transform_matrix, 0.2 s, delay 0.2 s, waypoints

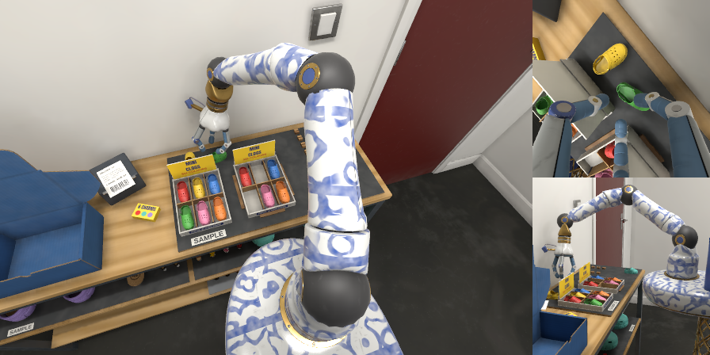R 590 137 91, -6 29 -96, 29 -91 -29, 40, tips 0 -28 146, 24 14 146, -24 14 147. Base. Head -17 56. Camera 9 130 732, 53 -16 -83, -29 -96 0
matrix: 0.955 0.290 -0.063 0.590 0.296 -0.910 0.289 0.137 0.026 -0.295 -0.955 0.091; gripper: 0.040; thumb: 0.000 -0.028 0.146; index: 0.024 0.014 0.146; middle: -0.024 0.014 0.147
base: 0.000 0.000 0.000
head: -0.299 0.978

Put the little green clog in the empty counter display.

matrix: 0.963 0.259 -0.079 0.594 0.271 -0.915 0.298 0.139 0.005 -0.309 -0.951 0.071; middle: -0.024 0.014 0.146
base: 0.001 0.000 0.000
